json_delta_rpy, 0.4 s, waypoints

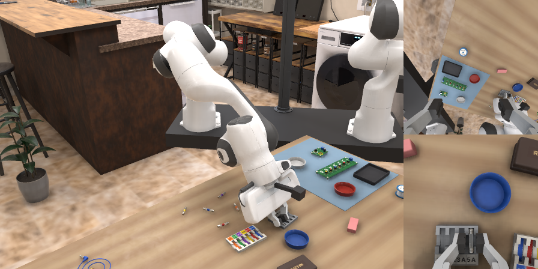R 754 19 19, 28 42 -86, 83 -56 0, 14. L 593 334 277, 0 0 -100, 96 -27 0, 80. Camera 1578 18 678, -87 -21 -45, -22 98 -4

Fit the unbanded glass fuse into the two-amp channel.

{"right": {"position": {"x": 0.0, "y": 0.0, "z": 4.0}, "rotation": {"roll": -0.1, "pitch": 0.2, "yaw": 0.5}, "grip": 0.08}, "left": {"position": {"x": 0.1, "y": 0.1, "z": 0.1}}}
